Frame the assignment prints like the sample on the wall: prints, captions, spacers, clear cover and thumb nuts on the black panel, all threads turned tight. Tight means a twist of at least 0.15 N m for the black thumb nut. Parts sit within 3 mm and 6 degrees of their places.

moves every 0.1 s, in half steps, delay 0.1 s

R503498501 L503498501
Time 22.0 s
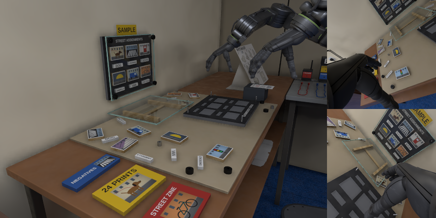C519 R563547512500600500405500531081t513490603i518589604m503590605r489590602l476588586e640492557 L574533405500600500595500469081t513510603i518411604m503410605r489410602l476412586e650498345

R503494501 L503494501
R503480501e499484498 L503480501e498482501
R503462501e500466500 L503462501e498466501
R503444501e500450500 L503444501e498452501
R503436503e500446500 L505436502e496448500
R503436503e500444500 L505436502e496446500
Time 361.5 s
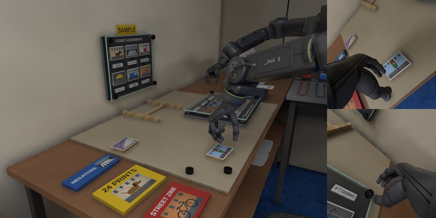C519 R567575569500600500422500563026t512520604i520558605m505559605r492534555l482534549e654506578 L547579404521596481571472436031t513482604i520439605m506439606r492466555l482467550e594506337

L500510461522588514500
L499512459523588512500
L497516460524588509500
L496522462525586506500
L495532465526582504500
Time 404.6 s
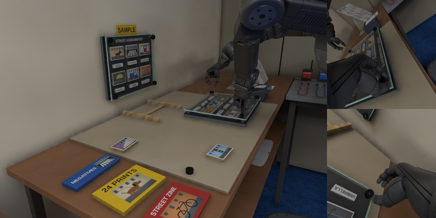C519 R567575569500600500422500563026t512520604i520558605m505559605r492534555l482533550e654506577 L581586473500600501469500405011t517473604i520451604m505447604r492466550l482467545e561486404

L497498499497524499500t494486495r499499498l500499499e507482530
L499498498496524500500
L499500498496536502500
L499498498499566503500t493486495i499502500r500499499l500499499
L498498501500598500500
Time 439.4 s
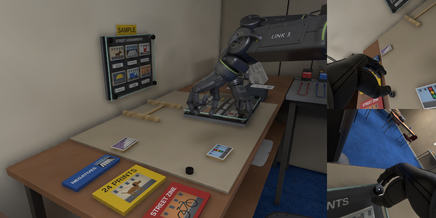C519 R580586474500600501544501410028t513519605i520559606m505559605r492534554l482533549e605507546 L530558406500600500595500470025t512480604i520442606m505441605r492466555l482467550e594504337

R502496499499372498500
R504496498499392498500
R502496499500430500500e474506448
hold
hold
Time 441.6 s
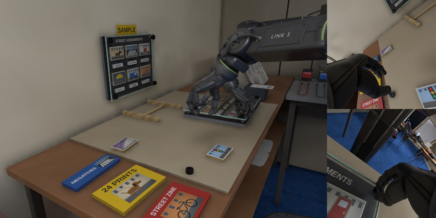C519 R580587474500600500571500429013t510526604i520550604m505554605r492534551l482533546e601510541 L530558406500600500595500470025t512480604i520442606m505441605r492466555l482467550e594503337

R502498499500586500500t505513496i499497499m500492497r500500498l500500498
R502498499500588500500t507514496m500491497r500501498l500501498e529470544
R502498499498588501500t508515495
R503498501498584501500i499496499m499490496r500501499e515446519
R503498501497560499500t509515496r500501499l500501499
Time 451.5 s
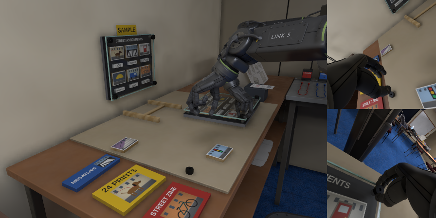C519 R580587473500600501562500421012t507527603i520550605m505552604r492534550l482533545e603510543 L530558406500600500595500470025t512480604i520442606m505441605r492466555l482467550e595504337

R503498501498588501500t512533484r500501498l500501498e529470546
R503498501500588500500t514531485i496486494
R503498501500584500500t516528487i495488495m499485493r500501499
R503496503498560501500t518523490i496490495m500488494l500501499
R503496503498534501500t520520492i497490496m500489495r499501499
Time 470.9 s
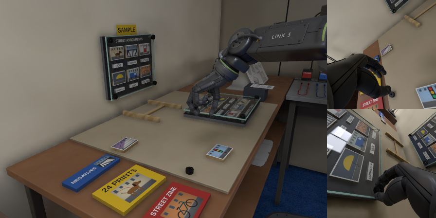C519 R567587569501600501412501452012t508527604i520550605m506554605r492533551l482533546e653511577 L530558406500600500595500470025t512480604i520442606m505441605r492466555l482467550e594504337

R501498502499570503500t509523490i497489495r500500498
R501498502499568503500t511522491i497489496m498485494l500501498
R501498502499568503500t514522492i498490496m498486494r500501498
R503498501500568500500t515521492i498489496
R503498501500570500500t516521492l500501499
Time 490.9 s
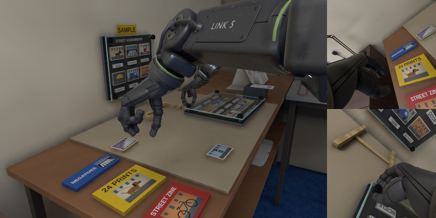C519 R530585509502600500414502551025t513522604i520560605m505559605r491535547l482535543e613507527 L492550358500600500596500470025t512480604i520442606m505441605r492466555l482467550e552504284

R503496501499382503500t500497501m500502500r500499504l500499505e532490503
R499494503498398505500l500500503e516498502
R496494502498410505500r500500502
R497494503498418505500l500500501
R496496502500412504500r500500502
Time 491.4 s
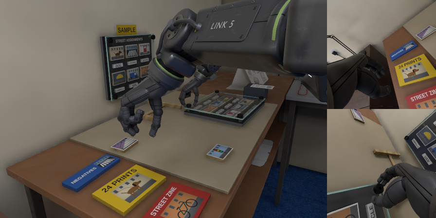C519 R530585509502600500403502476032t513517605i520562605m505562605r491534552l482534547e616506527 L492551358500600500596500470025t512480604i520442606m505441605r492466555l482467550e551503284

R499496498499402503500l500500501
R498496496499386503500r500500502l500500501
R498496496497374503500t500503500i500497500m500497500r500500502l501499502
R498496495496366502500t500505499m500498499r500500501
R499496494496366502500t500502500m500498500r500500501e396522468
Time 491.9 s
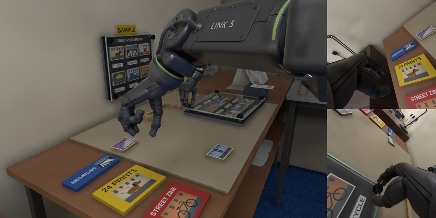C519 R530585510501600502444502417029t513519605i520561605m505560605r491534555l482533549e606512525 L492550358500600500596500470025t512480604i520442606m505441605r492466555l482467550e551503284

R500496496496378502500m500499500
R502498495498394501500e402504463
R503498497500412500500e406474461
R502498499502440499500
hold
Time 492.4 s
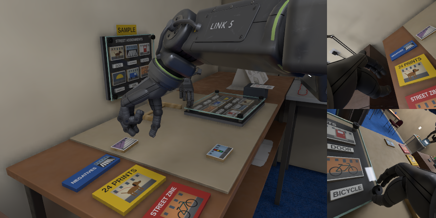C519 R529585509500600499518499402026t513520605i520559605m505559605r491534556l482533550e587511518 L492551358500600500596500470025t512480604i520442606m505441605r492466555l482467550e552503284

hold
hold
hold
Rt500501500i500499500
R503502501t500505500i500495500m500495500
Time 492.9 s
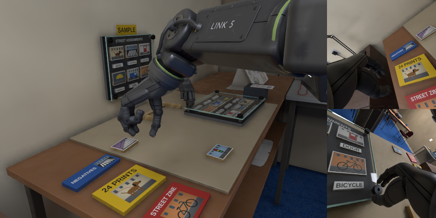C519 R529585509500600500526500404026t513520605i520559605m505559605r491534556l482533550e586510518 L492550358500600500596500470025t512480604i520442606m505441605r492466555l482467550e552503284

R503506501i500495500
Rt500505500i500494500m500495500
R502504499500506500500i500498500m500499500
R502500499500538500500t501508498i500496499m500497499r500500499l500500499e525492513
R504500498500576500500t501515495i499493497m499494497r500500497l500500498
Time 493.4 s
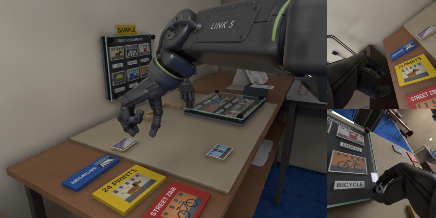C519 R529586509500600500521500402017t513525605i520553606m505554605r491534555l482533550e586510518 L492551358500600500596500470025t512480604i520442606m505441605r492466555l482467550e552503284

R504500500500608500500t502517494i499492497m499493497l501500498
R504500500498626501500t501511496i499496498m500495498l501500498
R503498501498632501500i499495498m500495498r500500498l501500498
R503498501499634503500t502512496i499494498m500494497r500500498
R503498501499628503500t502514495i499493498m500492497r500500498l500500498e585486519
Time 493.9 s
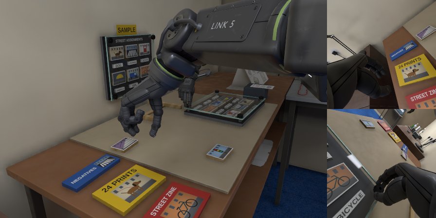C519 R530586509502600501443502418014t512527604i520553605m505555605r492534552l483533547e605507525 L492551358500600500596500470025t512480604i520442606m505441605r492466555l482467550e552503284

R502498499499620503500i499492498r500500498l500500498e567484514
R502498499497604503500r500500498e547488507
R501498497498590505500m499491497r500500498l500501498e533496505 Le497502499
R503498497499582503500
R502498499499584503500
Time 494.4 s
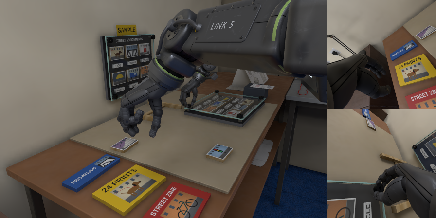C519 R530586509502600500403502477014t513528603i521553605m505555605r492534549l482534544e616505527 L492551358500600500596500470025t512480604i520442606m505441605r492466555l482467550e551503284

R502498499501598502500r500501499l500501499
R500498500502616504500
R501496502503628503500
R501496502503636503500
R501496502503638503500t503513496i498491497r500501499e411514483
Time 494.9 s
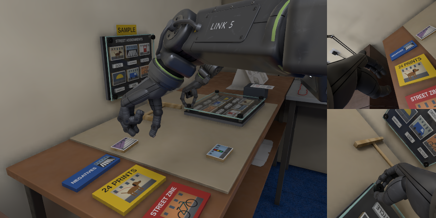C519 R530586509502600499415502552014t513527603i521553605m505554605r492534548l482535543e612510527 L492551358500600500596500470025t512480604i520442606m505441605r492466555l482467550e552503284

R500496500503632503500t502510497i498493498m500493497e400504477
R502496499503594503500t500504499i499498499m500498499r499500500
R503494501503546501500t499500499i500501500m500502500r500499501e455490487
R503492501502480499500t499500499i500502500m500503500
R503492503500424500500t500499499i500502500m500503500
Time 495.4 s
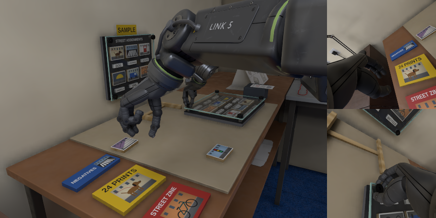C519 R530586509500600500454500589018t512525604i521554605m505555605r492534548l482535543e600510524 L491551358500600500596500470025t512480604i520442606m505441605r492466555l482467550e552503284

R503494503500386500500t500499500i500503500m500503500e581484520
R503496501500370500500t500495500i500506500m500506500r500500501l500500501
R503498501500366500500t500494500m500504500r500500503l501498502
R504498498498368501500t500494501r500499503l500499504e556494508
R502496499499380503500r500500505l500499503
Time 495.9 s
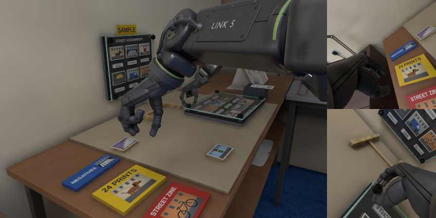C519 R530586509503600500403503526030t512519604i521560605m505561605r492534551l482533545e615507527 L492551358500600500596500470025t512480604i520442606m505441605r492466555l482467550e551503285

R499494503499394507500e516498502
R497492503499410507500i499501500l500500501
R497494503498418505500r500500502l500500501
R497496503500412504500l500500501
R497496499499400503500l500500501
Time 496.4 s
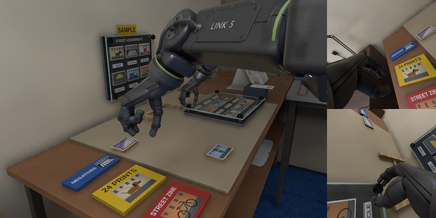C519 R530585510502600501408502460032t512517604i520562605m505561605r492534555l482533548e616507527 L492551358500600500596500470025t512480604i520442606m505441605r492466555l482467550e551503284

R498496496497386503500l501500502
R498496495495374502500t500503500i500498500m501498500
R498496495495366502500i500499500m501500500e403528475
R498496495496366502500t501509499i500497500m500497500r500500499l500500499
R500496496496378502500t500501500i500501500m500501500r499500500l500500501
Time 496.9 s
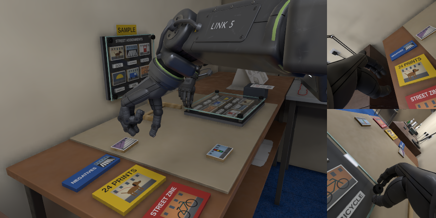C519 R530585510501600501470501405027t513521604i520560605m506560605r492534555l482533549e601513524 L492551358500600500596500470025t512480604i520442606m505441605r492466555l482467550e551504284

R500496496498394501500t500506499i500497500m500497500r500500499l500499500e406504461
R503498497500412500500t500497500i500499500m500499500r500500501l500500501e408474460
R502498499502442499500
hold
R502496504502488499500
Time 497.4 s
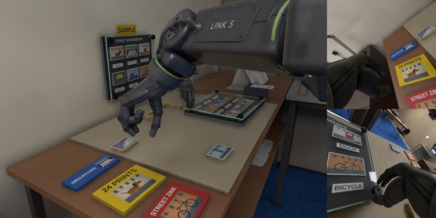C519 R529585509500600499525499403026t513520604i520558605m505558605r492534556l482533550e586511518 L492551358500600500596500470025t512480604i520442606m505441605r492466555l482467550e552503284

R503498503
hold
hold
R502502499t500504500i500496500m500496500
R502504499
R502506499501500502500
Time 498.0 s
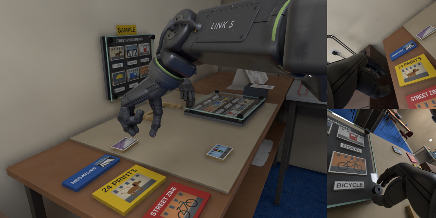C519 R529585509500600500526500404022t513522604i520557605m505557605r492534556l482533550e585511517 L492551358500600500596500470025t512480604i520442606m505441605r492466555l482467550e552503284

Rt500503500i500496500m500496500
R504502498501524502500t500503500e515490509
R504500500500562500500t500499500i500501500m500501500
R504500500500596500500t500506498i500498499m500498499r500500499l500500499
R505500502500620500500t501513496i499495498m500495498r500500497l500500498
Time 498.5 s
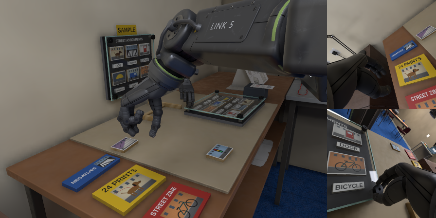C519 R529586509500600501508501400018t513523604i520554605m505554605r492534556l482533550e591509520 L492551358500600500595500470025t512480604i520442606m505441605r492466555l482467550e552503284

R503498501500630500500t502516495i499492498m500493497
R504498500498636501500m499493497l501500498
R504498500499632503500i499491498m499491497r500500498l501501498e596490523
R504498500499626503500r500500498e579496515
R502496499497610503500r500500498l500500498e563500509
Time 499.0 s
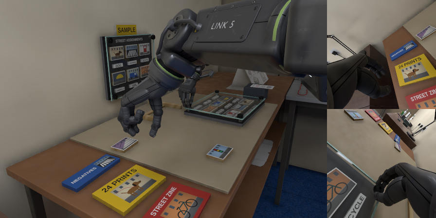C519 R530586510502600502428503431014t512527603i520554605m505554605r492534552l483534547e611507526 L492551358500600500596500470025t512480604i520442606m505441605r492466555l482467550e552503284

R502496499498596505500i498490497r500500498l500500498
R503498497498586505500e528504503 Le497500499
R503498497499584503500r500500498l500500498
R503498497499592503500
R502498499501608502500
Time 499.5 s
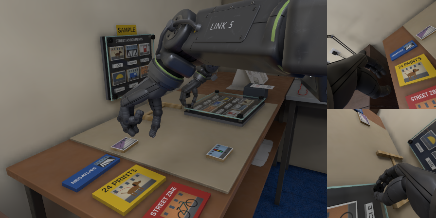C519 R530586509502600500401502490014t512527603i520554605m505554605r492534549l482534544e617508527 L492551358500600500596500470025t512480604i520442606m505441605r492466555l482467550e551503284

R502496499502624504500r500501499l500501499
R501496502502632504500e443522490
R500496500504636505500e416514485
R501496502503638503500t503512497e398506478
R502496499505612502500t501506499i499495499m500497499
